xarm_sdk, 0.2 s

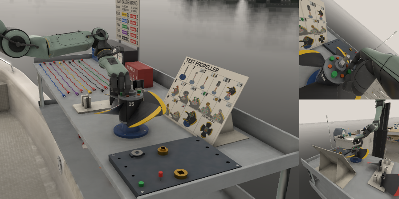R 749 -23 1045, 3 -13 -99, 10 -99 13, 12, tips 22 33 128, 23 78 130, 8 52 84, -13 49 73. Base. Camera 286 -1185 1466, 43 84 -33, 89 -45 1
arm.set_servo_cartesian([748.7, -23.2, 1045.0, 172.4, -1.0, 5.7])
arm.set_gripper_position(91)
arm.move_thumb(22.1, 33.4, 128.4)
arm.move_index(23.3, 77.7, 130.3)
arm.move_middle(8.1, 51.9, 84.1)
arm.move_ring(-13.2, 49.3, 73.4)
base.move(0.0, 0.0, 0.0)

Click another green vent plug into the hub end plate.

arm.set_servo_cartesian([748.7, -23.2, 1045.9, 172.4, -1.0, 5.7])
arm.set_gripper_position(94)
arm.move_thumb(22.2, 32.4, 128.6)
arm.move_index(23.3, 76.7, 130.3)
arm.move_middle(8.1, 51.9, 89.1)
arm.move_ring(-13.2, 48.4, 79.1)
